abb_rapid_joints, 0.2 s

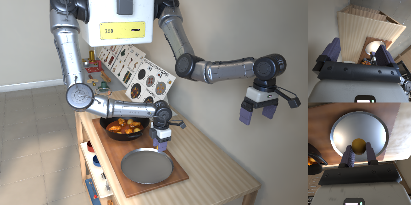R joints 36 6 -82 81 37 -83 -16, 371 64 120, 0 0 -100, 100 1 0, 33. L joints 54 -8 20 62 -23 -112 -15, 665 258 387, 0 0 -100, 0 -100 0, 94. Torso joints 760. Base. Camera 1157 -384 786, -79 41 -45, 44 90 5
T_ROB_R: MoveAbsJ [36.5,5.5,-81.8,80.6,37.1,-82.8,-16.3], vmax, fine, tool0;
T_ROB_R: g_MoveTo 32.6;
T_ROB_L: MoveAbsJ [54.3,-8.4,20.3,61.8,-23.3,-111.8,-14.7], vmax, fine, tool0;
T_ROB_L: g_MoveTo 94.0;
Set_torso [759.9];
Set_base [0.0,0.0,0.0];

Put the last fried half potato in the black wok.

T_ROB_R: MoveAbsJ [36.4,5.4,-81.8,80.5,37.1,-82.8,-16.3], vmax, fine, tool0;
T_ROB_R: g_MoveTo 29.1;
